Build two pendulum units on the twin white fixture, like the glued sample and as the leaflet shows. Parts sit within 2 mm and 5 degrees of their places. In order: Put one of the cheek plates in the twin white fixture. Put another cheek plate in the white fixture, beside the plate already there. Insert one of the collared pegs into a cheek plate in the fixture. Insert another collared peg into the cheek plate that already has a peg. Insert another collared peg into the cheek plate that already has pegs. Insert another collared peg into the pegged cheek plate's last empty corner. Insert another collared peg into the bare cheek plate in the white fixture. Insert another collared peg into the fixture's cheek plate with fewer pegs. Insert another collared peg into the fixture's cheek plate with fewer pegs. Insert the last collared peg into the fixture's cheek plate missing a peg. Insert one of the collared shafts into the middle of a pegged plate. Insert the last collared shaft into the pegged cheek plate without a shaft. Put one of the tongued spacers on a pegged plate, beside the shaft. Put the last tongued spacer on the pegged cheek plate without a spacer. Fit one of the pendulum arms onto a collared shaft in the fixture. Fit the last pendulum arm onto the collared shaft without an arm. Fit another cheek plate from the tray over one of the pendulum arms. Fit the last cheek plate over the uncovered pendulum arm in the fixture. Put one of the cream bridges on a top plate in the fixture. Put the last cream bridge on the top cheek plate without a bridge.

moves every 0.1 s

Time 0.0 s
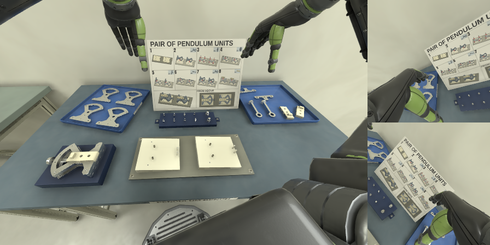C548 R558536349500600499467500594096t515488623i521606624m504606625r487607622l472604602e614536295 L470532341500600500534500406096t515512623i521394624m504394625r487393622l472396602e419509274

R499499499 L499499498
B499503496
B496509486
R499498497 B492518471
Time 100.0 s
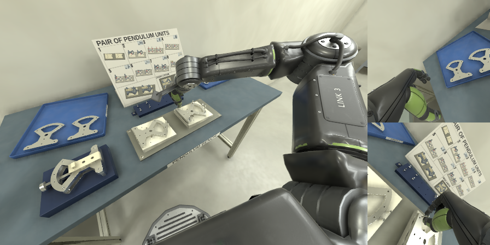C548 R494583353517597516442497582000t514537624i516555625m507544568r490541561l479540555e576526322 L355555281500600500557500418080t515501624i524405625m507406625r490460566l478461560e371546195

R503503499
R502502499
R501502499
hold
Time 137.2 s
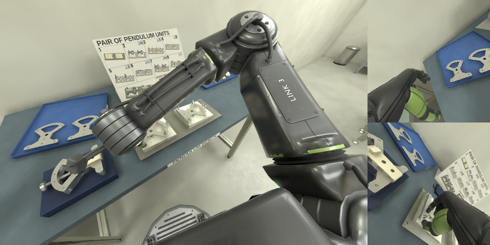C548 R465586307517597517442496581009t515530624i515564625m507543574r491540566l478540559e532518320 L355555281500600500557500418080t515501624i524405625m507406625r490460566l478461560e371546196

hold
R501496499
R500490498
R497484501
R494480506500501500500e501489495
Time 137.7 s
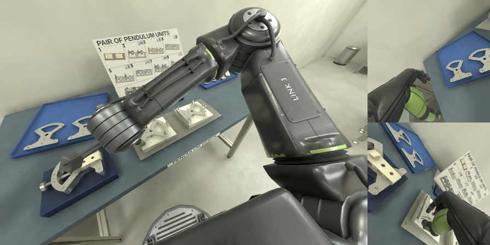C548 R464583307517597517442496581009t515530624i515564625m507543574r491540566l478539559e532516320 L355555281500600500557500418080t515501624i524405625m507406625r490460566l478461560e371546196

R491483518500501499500
R487493533501500499500
R485502545501500499500
R484505552501500499500
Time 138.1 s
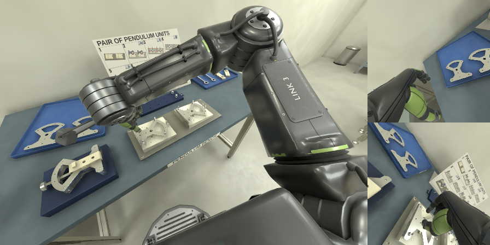C548 R458579320519597517442497582009t515530624i515564625m507543574r491540566l478539559e533517320 L355555281500600500557500418080t515501624i524405625m507406625r490460566l478461560e371546196

R483505555502500499500e494512504
R482505555502500499500e490511502
R482504554502500498500e488514502
R483505554e484515501
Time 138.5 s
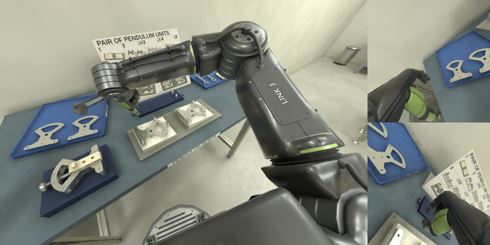C548 R450581344522596519443497582009t515530624i515564625m507543574r491540566l478539559e530522322 L355555281500600500557500418080t515501624i524405625m507406625r490460566l478461560e371546196

R485505549503500499500
R488506539
R493507527502499500500
R498507516
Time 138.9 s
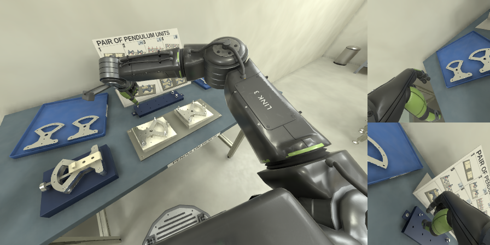C548 R445584361524595521442497582009t515530624i515564625m507543574r491540566l478539559e524528322 L355555281500600500557500418080t515501624i524405625m507406625r490460566l478461560e371546195

R500506506
R501503501
hold
hold
